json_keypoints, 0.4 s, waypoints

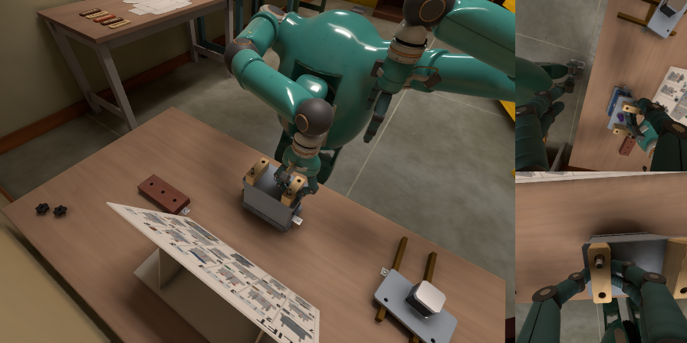R 469 132 157, -1 -1 -100, -2 -100 1, 21, tips 0 -20 145, 12 18 147, -12 18 146. L 317 223 333, 0 0 -100, 98 21 0, 107, tips 0 63 145, 12 -62 146, -12 -62 146. Base. Camera 870 254 682, -57 -33 -75, -56 83 6
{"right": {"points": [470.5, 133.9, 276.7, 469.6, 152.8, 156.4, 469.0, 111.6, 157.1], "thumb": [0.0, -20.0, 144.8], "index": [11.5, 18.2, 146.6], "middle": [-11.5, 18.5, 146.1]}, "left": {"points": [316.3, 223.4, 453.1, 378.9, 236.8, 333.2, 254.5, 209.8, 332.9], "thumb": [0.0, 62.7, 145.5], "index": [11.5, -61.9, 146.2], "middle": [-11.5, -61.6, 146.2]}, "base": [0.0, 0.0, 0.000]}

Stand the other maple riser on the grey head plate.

{"right": {"points": [470.9, 134.1, 277.2, 469.6, 151.8, 156.8, 469.0, 112.4, 157.5], "thumb": [0.0, -21.1, 144.9], "index": [11.5, 19.3, 146.7], "middle": [-11.5, 19.5, 146.1]}, "left": {"points": [317.2, 223.6, 452.7, 379.7, 237.0, 332.9, 255.1, 209.9, 332.6], "thumb": [0.0, 63.3, 145.8], "index": [11.5, -62.2, 146.1], "middle": [-11.5, -62.0, 146.2]}, "base": [0.2, -0.2, 0.000]}
